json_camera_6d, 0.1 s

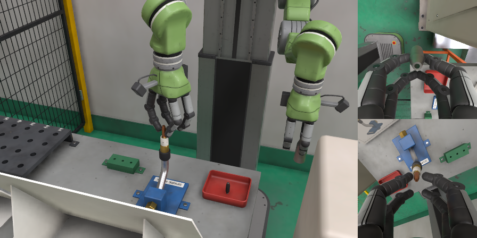R -21 16 787, 1 84 54, -71 -38 60, 15, tips 18 -15 147, 18 16 146, -18 16 146, -18 -15 146. L 278 62 828, 1 84 54, -32 51 -80, 19, tips 18 16 145, 18 -19 145, -18 -4 145, -18 5 145. Base. Camera 627, -1 -84 -54
{"right": {"position": [-0.021, 0.016, 0.787], "rotation": [-0.707, 0.384, -0.594, -0.707, -0.375, 0.599], "gripper": 0.015, "thumb": [0.018, -0.015, 0.147], "index": [0.018, 0.016, 0.146], "middle": [-0.018, 0.016, 0.146], "ring": [-0.018, -0.015, 0.146]}, "left": {"position": [0.278, 0.062, 0.828], "rotation": [0.947, 0.168, -0.274, -0.321, 0.513, -0.796], "gripper": 0.019, "thumb": [0.018, 0.016, 0.145], "index": [0.018, -0.019, 0.145], "middle": [-0.018, -0.004, 0.145], "ring": [-0.018, 0.005, 0.145]}, "base": [0.000, 0.000, 0.000]}

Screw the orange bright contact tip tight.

{"right": {"position": [-0.027, 0.013, 0.790], "rotation": [-0.366, 0.502, -0.783, -0.931, -0.191, 0.313], "gripper": 0.007, "thumb": [0.018, -0.010, 0.147], "index": [0.018, 0.013, 0.146], "middle": [-0.018, 0.012, 0.146], "ring": [-0.018, -0.012, 0.146]}, "left": {"position": [0.278, 0.061, 0.828], "rotation": [0.947, 0.167, -0.275, -0.321, 0.512, -0.796], "gripper": 0.004, "thumb": [0.018, -0.017, 0.126], "index": [0.017, 0.029, 0.109], "middle": [-0.018, 0.039, 0.106], "ring": [-0.018, -0.039, 0.106]}, "base": [0.000, 0.000, 0.000]}
